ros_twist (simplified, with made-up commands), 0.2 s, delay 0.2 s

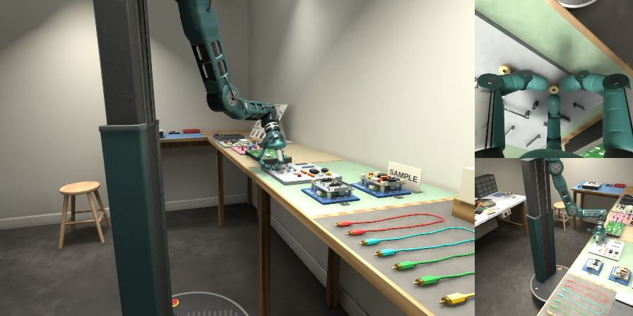R 359 204 1, -1 1 -100, -28 96 1, 20, tips 0 -18 137, 16 9 136, -15 9 136. Base. Camera 154 -867 277, 5 98 -20, 100 -6 -2

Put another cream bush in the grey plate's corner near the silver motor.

twist: {linear: {x: 0.000, y: 0.000, z: 0.000}, angular: {x: 0.00, y: 0.00, z: 0.00}}
gripper: {position: 0.014}
thumb: {thumb_x: 0.000, thumb_y: 0.026, thumb_z: -0.002}
index: {index_x: -0.018, index_y: -0.011, index_z: 0.000}
middle: {middle_x: 0.020, middle_y: -0.008, middle_z: -0.001}
cmd_vel: {linear: {x: 0.000, y: 0.000}, angular: {z: 0.00}}
